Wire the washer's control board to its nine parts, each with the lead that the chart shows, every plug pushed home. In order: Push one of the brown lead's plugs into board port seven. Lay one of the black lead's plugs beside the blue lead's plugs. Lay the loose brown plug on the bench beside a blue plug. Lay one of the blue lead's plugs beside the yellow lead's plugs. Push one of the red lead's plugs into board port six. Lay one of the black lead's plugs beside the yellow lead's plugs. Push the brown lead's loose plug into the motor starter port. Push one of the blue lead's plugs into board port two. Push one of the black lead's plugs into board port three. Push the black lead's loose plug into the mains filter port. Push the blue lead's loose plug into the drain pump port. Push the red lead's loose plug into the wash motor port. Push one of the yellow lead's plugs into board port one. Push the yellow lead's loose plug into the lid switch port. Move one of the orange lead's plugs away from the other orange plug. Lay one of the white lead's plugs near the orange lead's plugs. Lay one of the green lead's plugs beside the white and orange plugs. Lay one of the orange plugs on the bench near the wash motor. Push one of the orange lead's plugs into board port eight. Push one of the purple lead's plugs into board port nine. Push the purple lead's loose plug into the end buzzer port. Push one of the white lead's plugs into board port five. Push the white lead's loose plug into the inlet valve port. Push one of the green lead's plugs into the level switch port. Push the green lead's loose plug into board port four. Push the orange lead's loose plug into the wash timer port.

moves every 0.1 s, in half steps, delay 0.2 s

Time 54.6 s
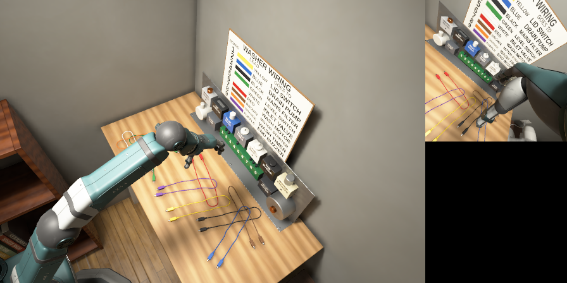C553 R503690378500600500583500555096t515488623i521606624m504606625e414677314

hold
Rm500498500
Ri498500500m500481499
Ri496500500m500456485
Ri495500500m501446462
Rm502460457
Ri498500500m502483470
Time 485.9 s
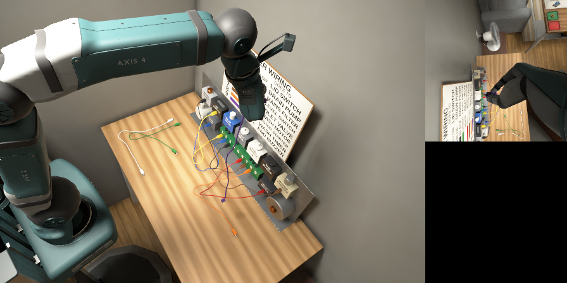C553 R534616369536564567504571430000t516535624i516555626m507544563e427572326

hold
hold
hold
hold
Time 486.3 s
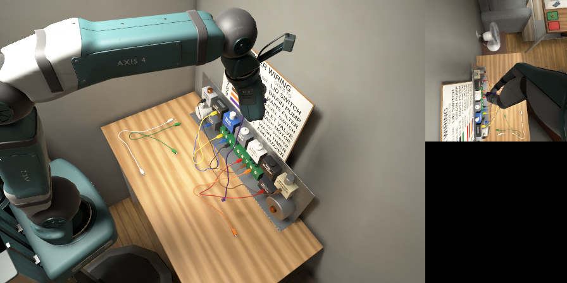C553 R534616369536564567504571430000t516535624i516555626m507544563e427572326

hold
R489506510500498500500
R476514522500494500500
R469518529500492500500
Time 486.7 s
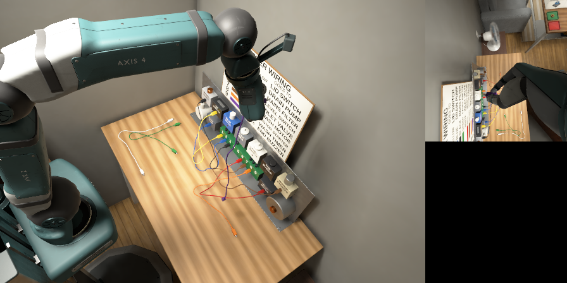C553 R534616369536564567504571430000t516535624i516555626m507544563e426572325

R468518531500490500500
R469516529500490500500
R469518529500490500500
R469518529500490500500
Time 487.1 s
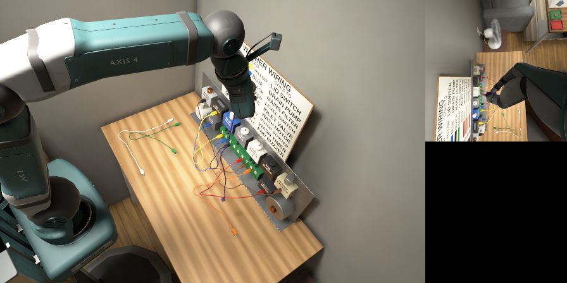C553 R527620375532564569509571430000t516535624i516555626m507544563e422571325

R469516532500490500500
R468518531500490500500
R468518531500490500500
R468518531500490500500
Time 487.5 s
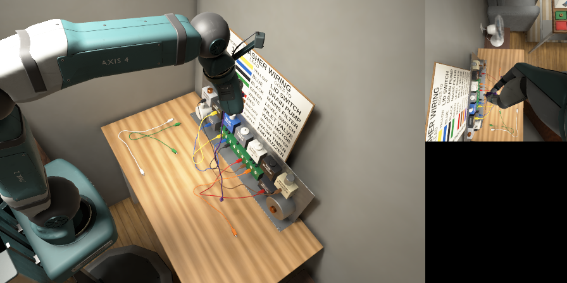C553 R522623381528564571513571431000t516535624i516555626m507544563e420571324

R469518529500490500500
R469518532500490500500
R468518531499490502500
R468516531500490500500
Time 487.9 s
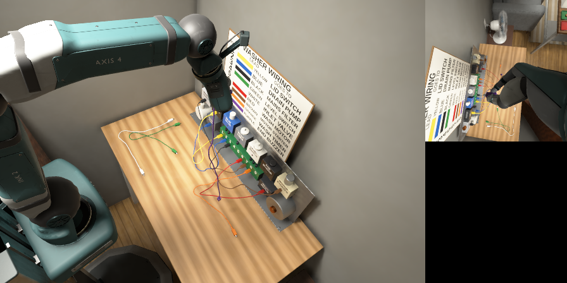C553 R514627388522564573519571432000t516535624i516555626m507544563e417571323

R468516531500490500500
R468516531500490500500
R470518530500490500500
R482510520
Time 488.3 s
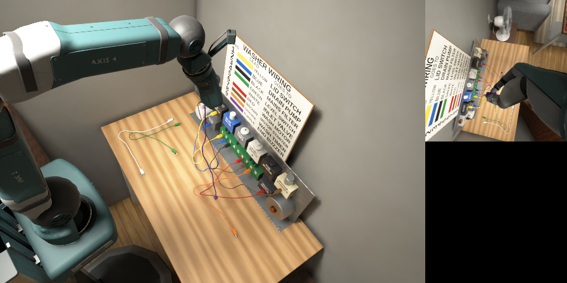C553 R509631393518564575523571434000t516535624i516555626m507544563e417571322

hold
R497500501
hold
R497502501500498500500
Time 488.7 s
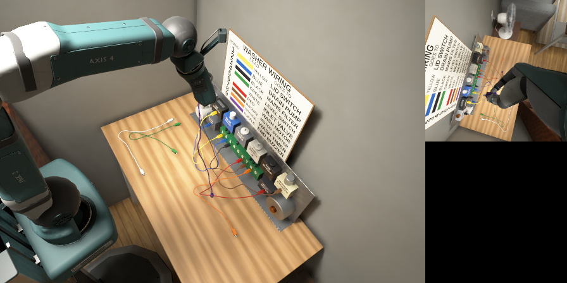C553 R504633397514564576526571435000t516535624i516555626m507544563e416571322

R488506512500494500500
R476512522500492500500
R471516528500490500500
R470518530500490500500
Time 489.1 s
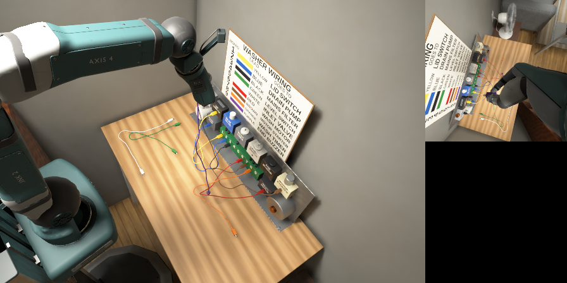C553 R503634399512564576528571435000t516535624i516555626m507544563e416571322

R468520531500490500500
R468520531500490500500
R470522530500490500500
R472526527500490500500
